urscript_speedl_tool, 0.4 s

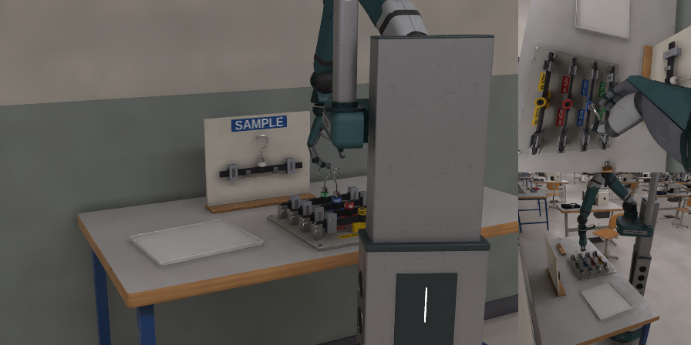R 217 399 1845, 59 80 -9, -79 60 13, 36, tips 15 21 124, 21 72 126, 4 72 125. Base. Camera 593, 0 23 97, 100 1 0

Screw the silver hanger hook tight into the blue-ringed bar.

speedl(in_tool([0.016, -0.010, 0.009, -0.01, -1.29, -1.70]), a=5)
rq_move(160)
set_thumb([0.000, 0.000, 0.000])
set_index([0.000, 0.000, 0.000])
set_middle([0.000, 0.000, 0.000])
set_base([0.000, 0.000, 0.000])
